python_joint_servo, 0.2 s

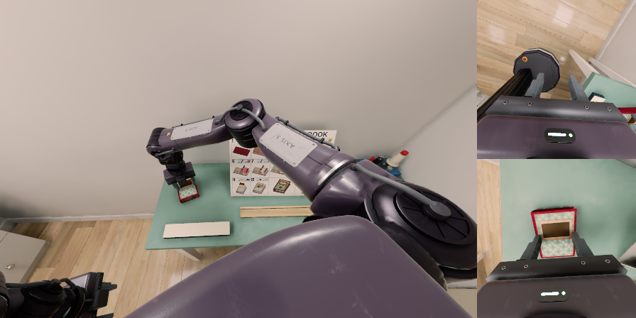R joints 84 -1 -114 55 -66 8 -26, 544 5 845, 0 0 -100, -8 -100 0, 62. L joints 104 85 -126 143 -75 -17 45, 252 283 919, 0 0 -100, 98 -19 0, 50. Torso joints 778. Base. Head -29 52. Camera 122 -33 1482, 54 -30 -79, -48 -88 0
right.servo_j([1.469, -0.024, -1.998, 0.967, -1.153, 0.147, -0.450])
right.gripper.move(0.062)
left.servo_j([1.813, 1.483, -2.207, 2.502, -1.311, -0.301, 0.781])
left.gripper.move(0.050)
torso.move(0.778)
base.move(0.000, 0.000, 0.000)
head.move(-0.498, 0.901)

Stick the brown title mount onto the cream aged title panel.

right.gripper.move(0.068)
head.move(-0.496, 0.901)
